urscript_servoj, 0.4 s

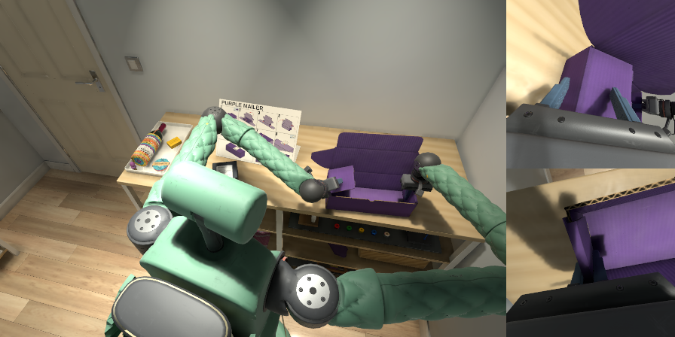R joints 99 69 -109 103 -90 79 -162, 735 -509 869, 0 0 -100, -25 97 0, 9. L joints 92 13 -102 125 -149 88 148, 628 -190 941, 77 -23 -59, 22 -78 59, 75. Torso joints 605. Base. Camera -185 -260 1902, 60 32 -74, 40 -91 -7
servoj([1.7323, 1.2109, -1.9031, 1.7892, -1.5640, 1.3770, -2.8220]) # right
rq_move(233) # right
servoj([1.5981, 0.2333, -1.7754, 2.1739, -2.6031, 1.5322, 2.5799]) # left
rq_move(81) # left
set_torso([0.605])
set_base([0.000, 0.000, 0.0000])

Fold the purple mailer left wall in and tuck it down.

servoj([1.7267, 1.2113, -1.9029, 1.7885, -1.5656, 1.3729, -2.8271]) # right
rq_move(240) # right
servoj([1.6224, 0.2099, -1.7736, 2.0659, -2.3340, 1.4271, 2.3701]) # left
rq_move(98) # left
set_torso([0.606])
set_base([0.000, 0.000, -0.0002])
